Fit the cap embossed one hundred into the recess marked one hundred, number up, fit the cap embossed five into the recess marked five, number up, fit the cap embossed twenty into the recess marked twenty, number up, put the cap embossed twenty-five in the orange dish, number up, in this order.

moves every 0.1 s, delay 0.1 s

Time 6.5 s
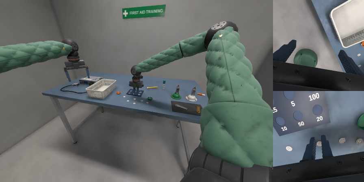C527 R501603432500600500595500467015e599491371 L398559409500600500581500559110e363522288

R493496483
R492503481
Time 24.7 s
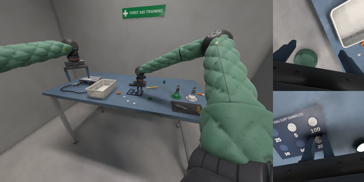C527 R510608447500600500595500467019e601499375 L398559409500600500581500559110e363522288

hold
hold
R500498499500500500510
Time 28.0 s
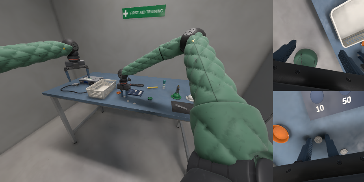C527 R474610435500600500595500467032e575496382 L399559409500600500581500559110e363522288

hold
hold
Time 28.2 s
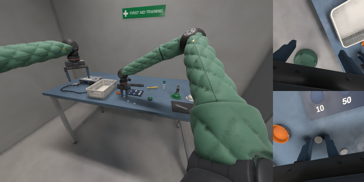C527 R474610435500600500595500467031e575496382 L399559409500600500581500559110e363522288

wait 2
R500498498500500500495
hold
R500498499
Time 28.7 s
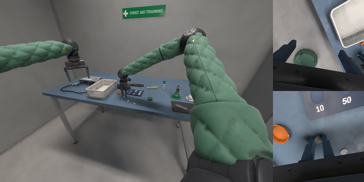C527 R474610435500600500595500467019e575496382 L399559409500600500581500559110e363522288

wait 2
R499490499
R497482501
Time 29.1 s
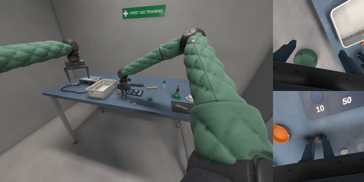C527 R474610435500600500595500467019e575496382 L398559409500600500581500559110e363522288

R488477511
R477478522
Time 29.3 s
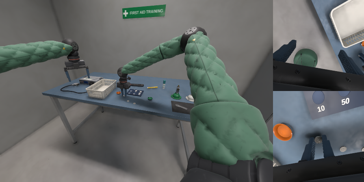C527 R473606436500600500595500468019e575495381 L399559409500600500581500559110e363522288

R469486528
R468495529501500500500e460522517 L499499499
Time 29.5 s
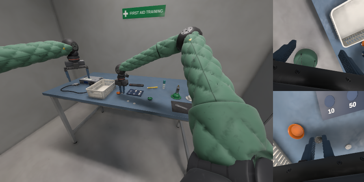C527 R467602441500600499595500468019e570495382 L398559409500600500581500559110e363522288

R474500524e470529518
R484501515e480525514
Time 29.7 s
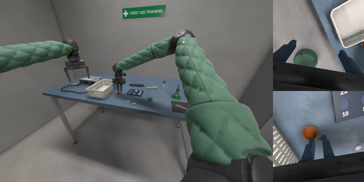C527 R461602448500600500595500468019e564497385 L398559409500600500581500559110e363522288

R493499506 L502497498
hold
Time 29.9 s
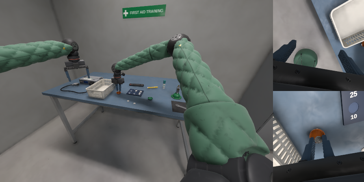C527 R458603450500600500595500468019e561501387 L399559409500600500581500559110e363522288

R500498498
hold
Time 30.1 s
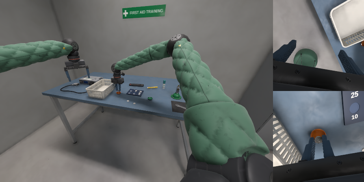C527 R458602450500600500595500468019e560501387 L399559409500600500581500559110e363521288

hold
hold
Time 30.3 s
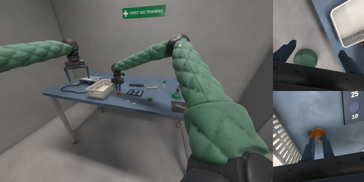C527 R458602450500600500595500468019e560502387 L399559409500600500581500559110e363522288

L500499498
R501498499 L500498498
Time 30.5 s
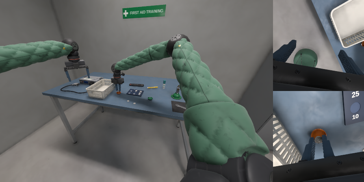C527 R458603450500600500595500468019e560502387 L399559409500600500581500559110e363522288

hold
hold
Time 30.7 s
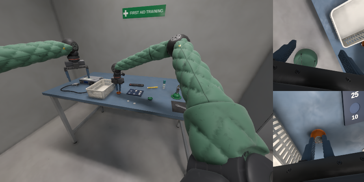C527 R458603451500600500595500468019e561502387 L399559409500600500581500559110e363522288

hold
R500502499
R500506499
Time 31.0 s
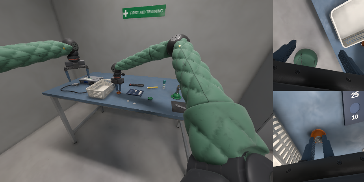C527 R458603451500600500595500468019e560502387 L399559409500600500581500559110e363522288

R500508499
R500507499
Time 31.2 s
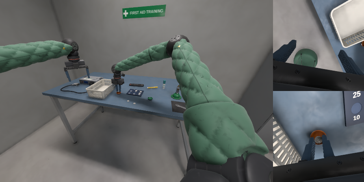C527 R458605451500600500595500468019e560502387 L399559409500600500581500559110e363522288

R500504498
R500502498
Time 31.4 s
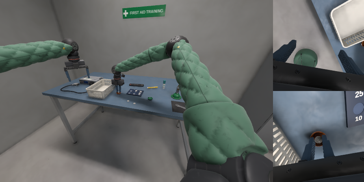C527 R458607451500600500595500468019e560503388 L399559409500600500581500559110e363522288

hold
hold
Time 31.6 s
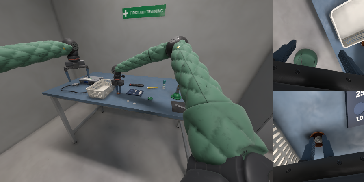C527 R458607451500600500595500468019e560503388 L399559409500600500581500559110e363522288

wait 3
R499498498
hold
hold
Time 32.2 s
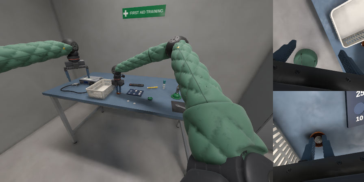C527 R458607451500600500595500468019e560504388 L399559409500600500581500559110e363522288

hold
R500498499500500500510
R500498499500500500507
